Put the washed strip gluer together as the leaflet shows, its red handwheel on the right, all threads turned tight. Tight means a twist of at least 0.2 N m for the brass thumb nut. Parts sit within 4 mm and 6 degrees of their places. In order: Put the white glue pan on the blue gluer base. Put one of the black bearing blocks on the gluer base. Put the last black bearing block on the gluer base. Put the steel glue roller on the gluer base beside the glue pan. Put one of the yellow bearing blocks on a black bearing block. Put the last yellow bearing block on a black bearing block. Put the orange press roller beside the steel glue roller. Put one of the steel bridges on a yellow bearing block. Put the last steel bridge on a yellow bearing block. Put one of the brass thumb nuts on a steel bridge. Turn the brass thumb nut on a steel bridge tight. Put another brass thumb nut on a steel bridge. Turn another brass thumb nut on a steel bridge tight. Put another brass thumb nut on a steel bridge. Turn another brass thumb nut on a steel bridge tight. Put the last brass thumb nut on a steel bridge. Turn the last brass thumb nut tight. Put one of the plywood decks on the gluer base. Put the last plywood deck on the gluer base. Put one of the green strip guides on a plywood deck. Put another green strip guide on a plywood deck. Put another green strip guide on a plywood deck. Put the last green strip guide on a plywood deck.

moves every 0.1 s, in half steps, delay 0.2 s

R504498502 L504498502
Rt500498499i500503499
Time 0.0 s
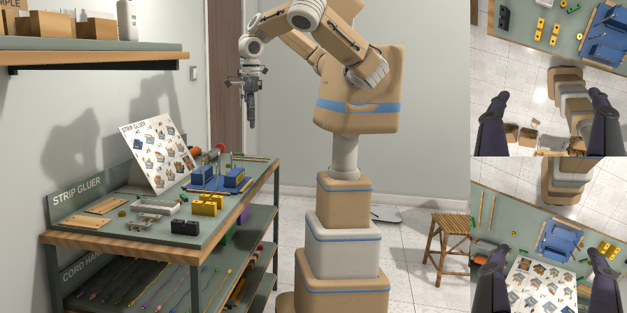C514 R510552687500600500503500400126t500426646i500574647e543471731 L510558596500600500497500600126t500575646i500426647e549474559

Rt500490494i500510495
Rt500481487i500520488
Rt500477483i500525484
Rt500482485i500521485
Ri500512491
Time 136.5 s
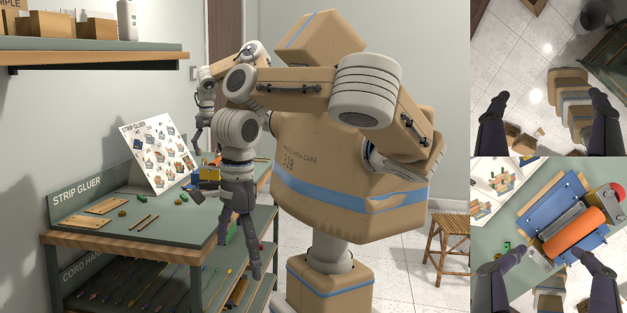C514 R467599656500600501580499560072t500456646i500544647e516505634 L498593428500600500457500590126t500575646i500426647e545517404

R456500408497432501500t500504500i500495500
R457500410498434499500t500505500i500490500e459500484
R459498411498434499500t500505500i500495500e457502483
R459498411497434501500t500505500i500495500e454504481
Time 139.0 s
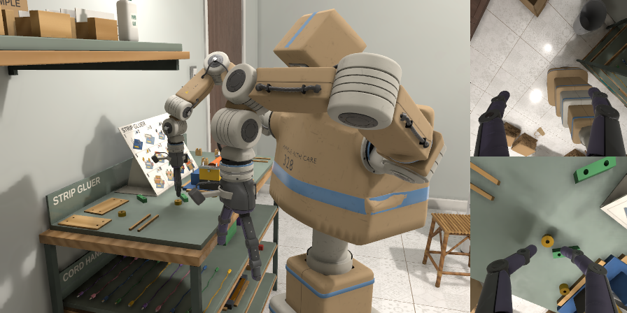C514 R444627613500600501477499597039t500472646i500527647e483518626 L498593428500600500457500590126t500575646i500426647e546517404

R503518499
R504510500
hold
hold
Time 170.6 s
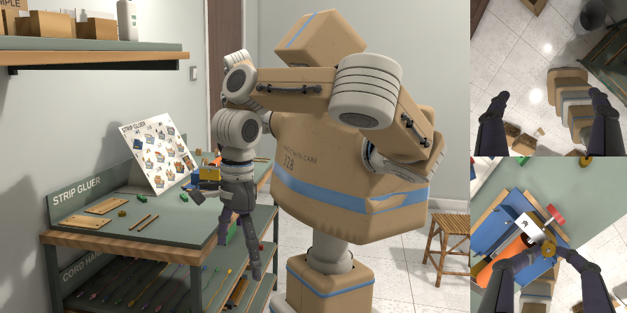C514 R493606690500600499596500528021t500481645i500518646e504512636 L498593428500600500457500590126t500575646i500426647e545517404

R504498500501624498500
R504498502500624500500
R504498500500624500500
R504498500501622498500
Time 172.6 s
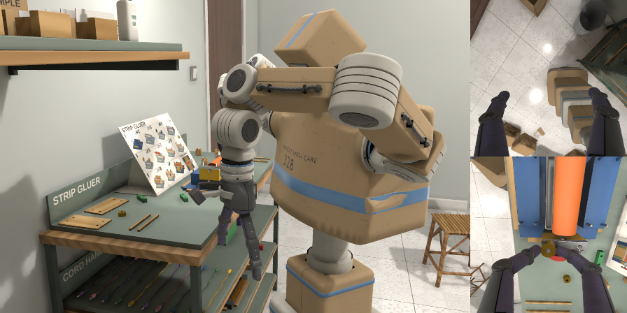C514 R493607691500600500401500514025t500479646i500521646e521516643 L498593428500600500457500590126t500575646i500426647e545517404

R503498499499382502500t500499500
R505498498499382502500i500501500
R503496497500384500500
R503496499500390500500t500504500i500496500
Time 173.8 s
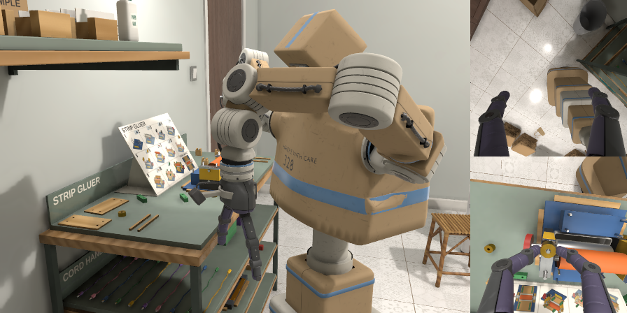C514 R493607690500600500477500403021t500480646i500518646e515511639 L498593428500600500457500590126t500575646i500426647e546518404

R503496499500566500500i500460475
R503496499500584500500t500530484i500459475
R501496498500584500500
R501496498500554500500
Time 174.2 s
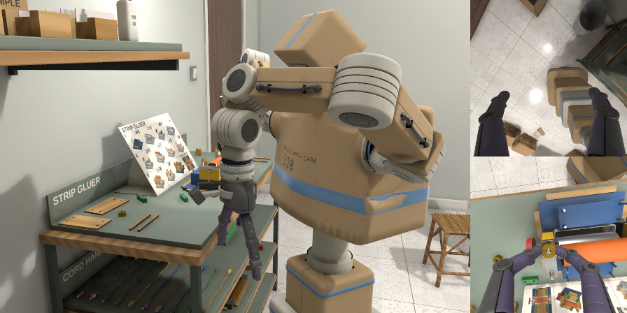C514 R493607691500600499442499418018t500482645i500517645e517512640 L498593428500600500457500590126t500575646i500426647e546518404

hold
R503496499500506500500
hold
R503496497500508500500
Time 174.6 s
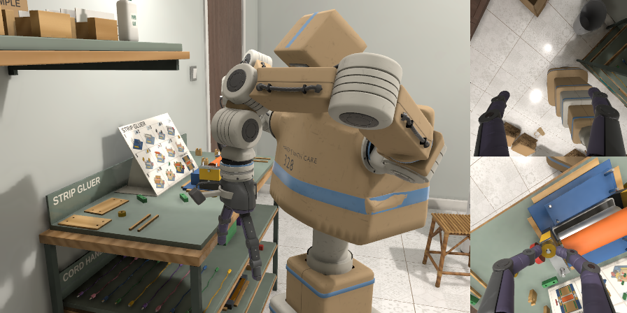C514 R493607691500600499425499434019t500482645i500517645e518513641 L498593428500600500457500590126t500575646i500426647e546518404

R503496499502540501500
R503496499501570498500
R503496499500558500500
R501496498500528500500
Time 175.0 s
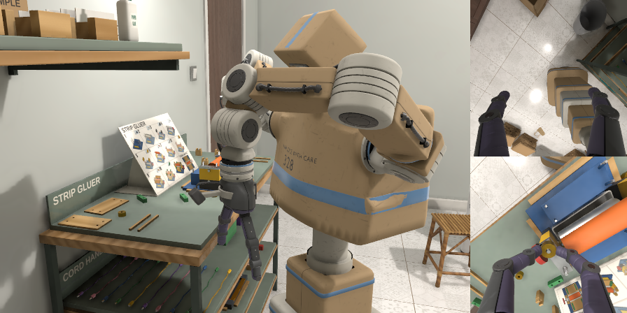C514 R493607691500600500412500453019t500482645i500518646e519514641 L498593428500600500457500590126t500575646i500426647e546518404

hold
hold
Rt500523489i500467482
Rt500508497i500488496
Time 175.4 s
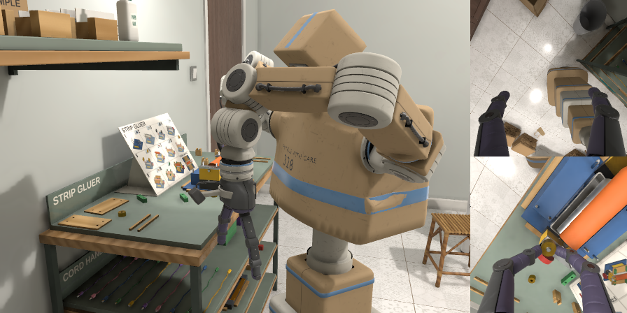C514 R492607691500600500407500464018t500482645i500517646e520515642 L498593428500600500457500590126t500575646i500426647e546518404

Rt500499500i500501500
Rt500497500i500503500
Rt500497500i500504500
hold
hold
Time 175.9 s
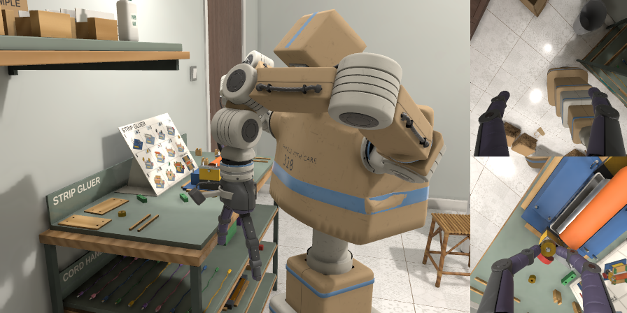C514 R492607691500600500406500465025t500478646i500520646e520515641 L498593428500600500457500590126t500575646i500426647e546518404

hold
hold
hold
hold
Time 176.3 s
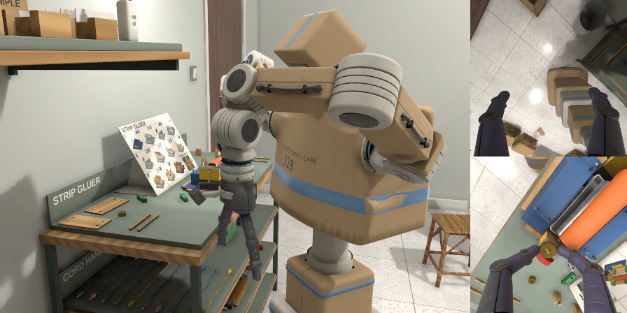C514 R493607691500600500407500464028t500477646i500522646e519515642 L498593428500600500457500590126t500575646i500426647e545518404

hold
R502468495
R498440484500504500500
R490436454500510500500i500501500e509450467
R483454422500514500500t500499500e519448463
R478474402500518500500i500502500
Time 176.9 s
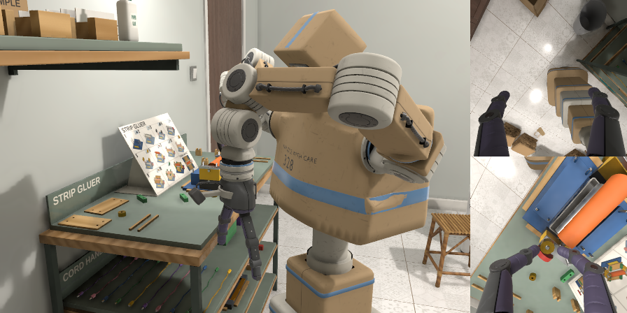C514 R491598687500600500405500467028t500477646i500522646e521508637 L498593428500600500457500590126t500575646i500426647e546517404

R476494397500520500500
R474504396497522501500t500499500
R475506394497522501500e528506506
R474506392497522501500e527524523
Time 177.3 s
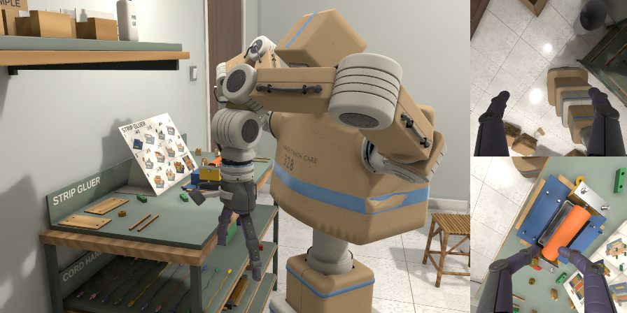C514 R486596669500600501402501479031t500476646i500524646e527502632 L498593428500600500457500590126t500575646i500426647e545517404

R475506394498520499500t500499500i500501500e517540536
R474510396498520499500e497550540
R475520405500518500500e479544532
R483538431499514502500
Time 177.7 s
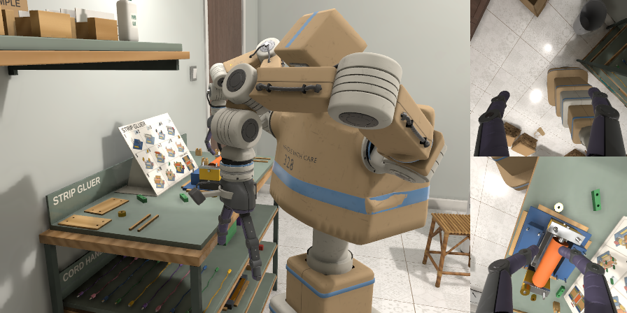C514 R480598646500600500400500495032t500476646i500524646e531509638 L498593428500600500457500590126t500575646i500426647e545517404

R491554452497510501500
R499558478
R501552492
R503534499
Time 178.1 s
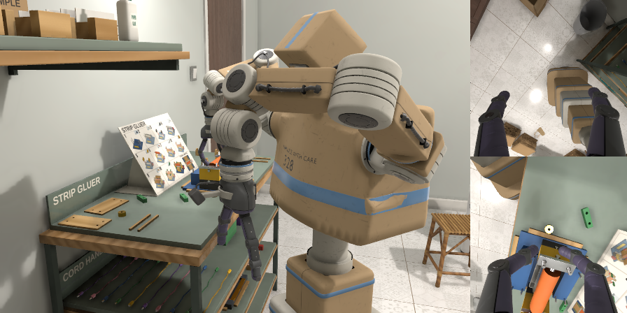C514 R476607633500600500400500504033t500475646i500525646e525516643 L498593428500600500457500590126t500575646i500426647e545517404

R503518499
R503506499
R503504499
hold
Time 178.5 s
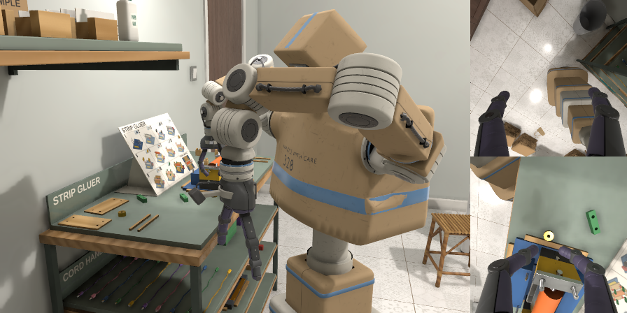C514 R476614633500600500400500504033t500475646i500525646e523519644 L498593428500600500457500590126t500575646i500426647e546517404

hold
hold
R502502501500518500500t500497500i500503500
R501512503502532501500
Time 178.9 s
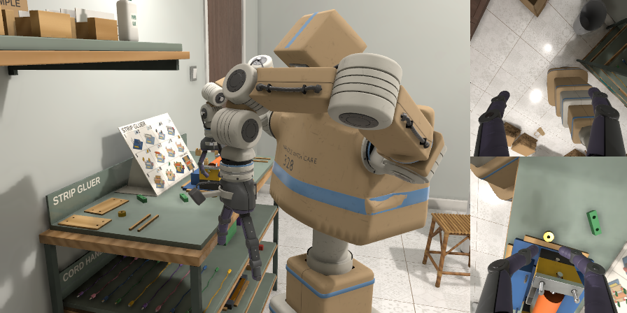C514 R476615633500600500400500504033t500475646i500525646e523519644 L498593428500600500457500590126t500575646i500426647e545517404

R501534503502526501500
R502556501
R503562499
R503558499
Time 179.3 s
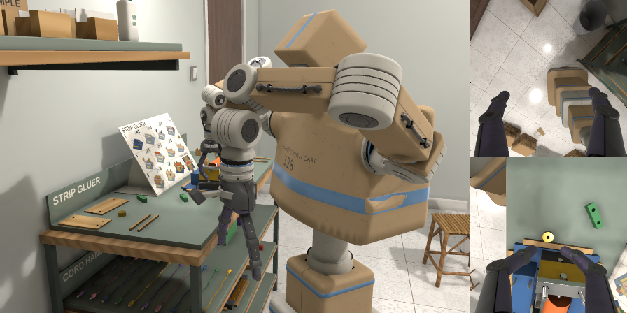C514 R476620633500600500402500520038t500472646i500527646e520523646 L498593428500600500457500590126t500575646i500426647e545517404

R503542499
R503528499t500505500i500495500
R504514500t500511500i500489500
Rt500511500i500489500
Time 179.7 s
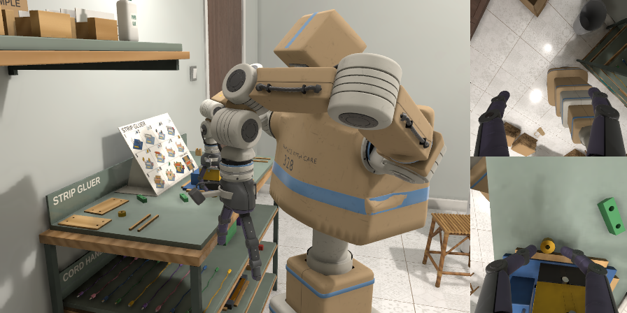C514 R476632634500600500402500520039t500472646i500527646e516528647 L498593428500600500457500590126t500575646i500426647e546517404

Rt500501500i500497500
Rt500505498i500490496
Rt500513494i500478490
Rt500520491i500471486
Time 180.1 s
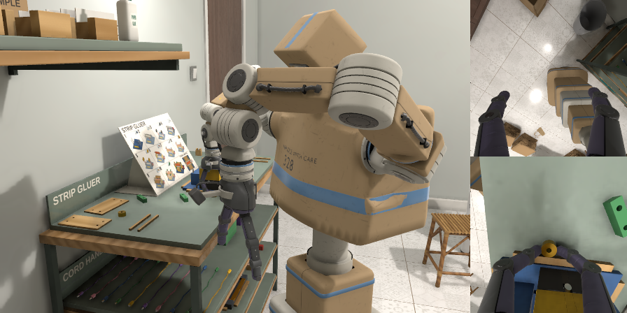C514 R476633634500600500402500520024t500480646i500520647e516528648 L498593428500600500457500590126t500575646i500426647e546517404

Ri500474488
Rt500520491i500473487
Rt500520492
hold
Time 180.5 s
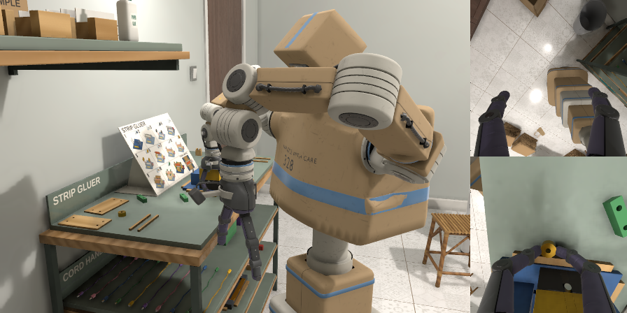C514 R476633634500600500402500520019t500482645i500517645e516528648 L498593428500600500457500590126t500575646i500426647e545517404

R503492499
R501470498
R501442498
R503412499
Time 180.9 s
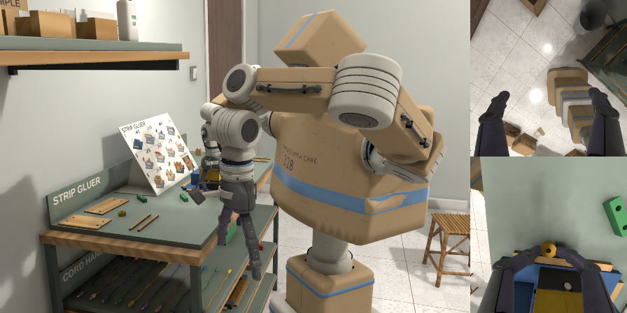C514 R476631634500600500402500520019t500482645i500517645e517527647 L498593428500600500457500590126t500575646i500426647e546517404

R503396499500498500500
R503394499498492499500
R502406501498482499500
R503434503500458500500
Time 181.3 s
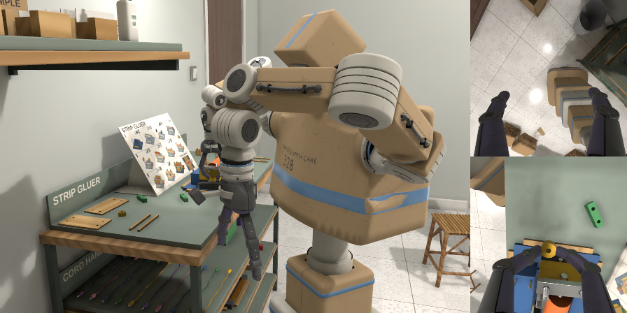C514 R476612633500600500402500517019t500482645i500517645e524518644 L498593428500600500457500590126t500575646i500426647e545517404

R504460506500436500500
R504478506500426500500
R504484506501426498500
R504486506501424498500
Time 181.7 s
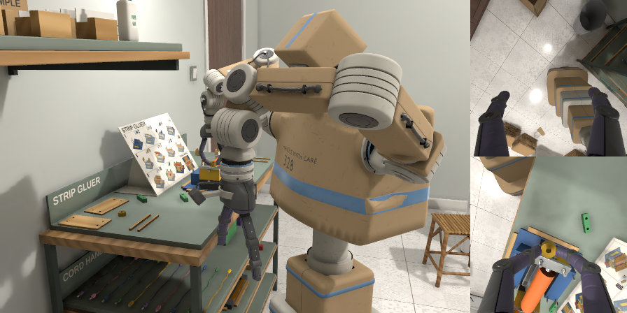C514 R476602634500600500402500478019t500482645i500517645e528512640 L498593428500600500457500590126t500575646i500426647e545517404

R504488506500426500500
R504490506500426500500
R504490506500424500500
R504490506500424500500e501508507
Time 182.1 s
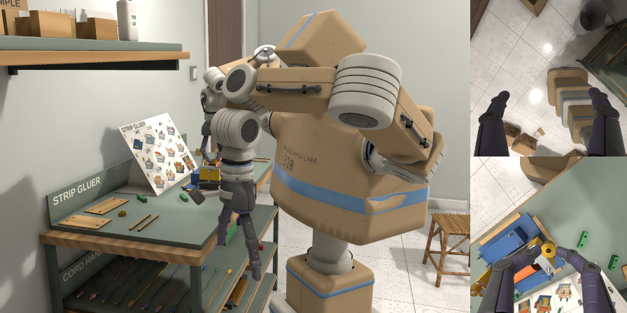C514 R476600636500600500428500431019t500482645i500517645e528510639 L498593428500600500457500590126t500575646i500426647e545517404

R504490506500424500500e502512510
R504492506500426500500
R505492504500426500500
R505492504500426500500
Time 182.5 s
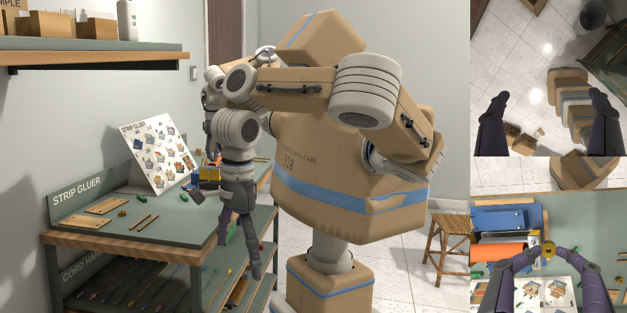C514 R477599637500600500475500403019t500482645i500517645e529511639 L498593428500600500457500590126t500575646i500426647e545517404

R504492506500424500500
R504494506500424500500e499508506
R504494506500424500500
R504494506500424500500
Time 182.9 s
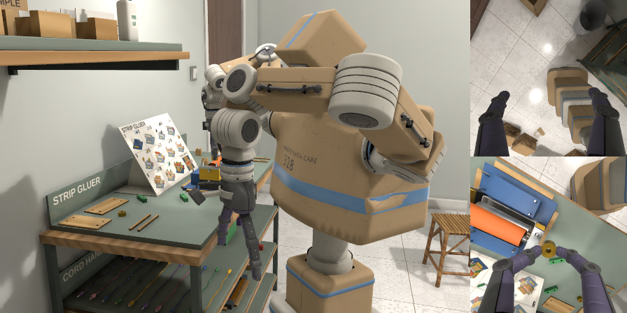C514 R477598639500600500528500404019t500482645i500517645e529510639 L498593428500600500457500590126t500575646i500426647e545517404

R506494507500424500500
R505494504500424500500
R504494506500424500500
R504494506500426500500e500504504
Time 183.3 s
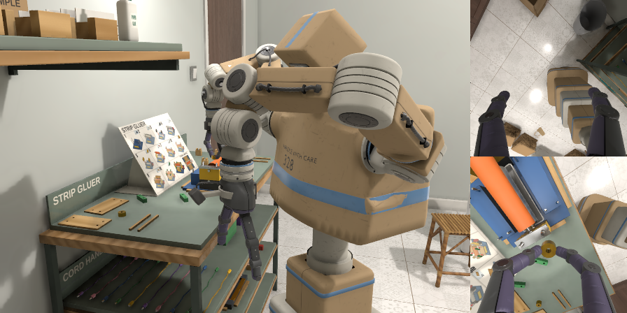C514 R477598640500600500574500433019t500482645i500517645e529509638 L498593428500600500457500590126t500575646i500426647e545517404

R504492506499424502500e502512510
R504492506499424502500e500506504
R504494506500426500500
R505494504500426500500
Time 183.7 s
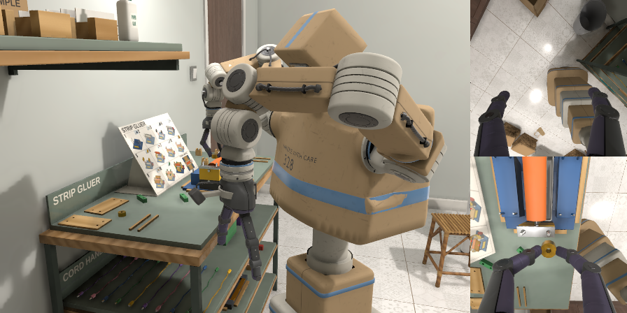C514 R477597642500600500598500481019t500482645i500517645e530510639 L498593428500600500457500590126t500575646i500426647e545517404

R505494504500422500500
R504494506500422500500e498506504
R506494507500426500500
R504496506500424500500
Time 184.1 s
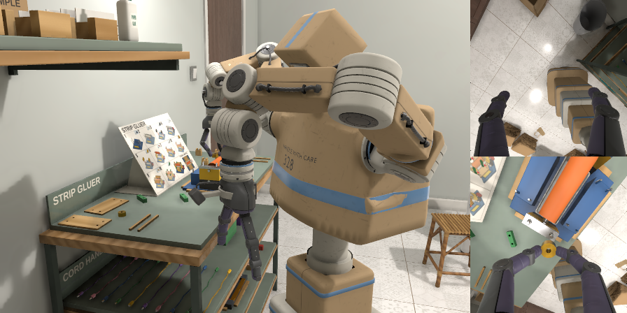C514 R478596643501600500594499535019t500482645i500517645e530509638 L498593428500600500457500590126t500575646i500426647e545517404

R504496506500424500500
R504496506500424500500
R504498506499426502500e501508507
R505506504499432502500e502522516
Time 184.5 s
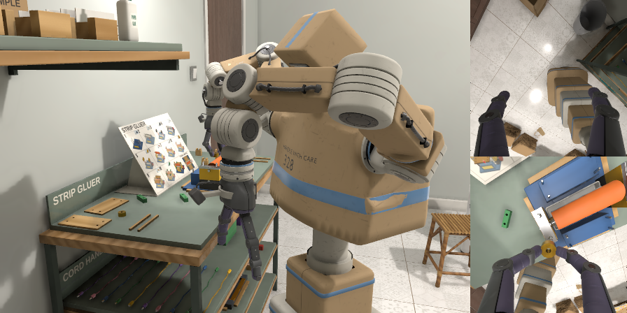C514 R478596644501600500561499579019t500482645i500517645e530507637 L498593428500600500457500590126t500575646i500426647e545517404

R505514504500442500500
R504514502500466500500
R503510499500486500500t500520491i500473488
R503504499
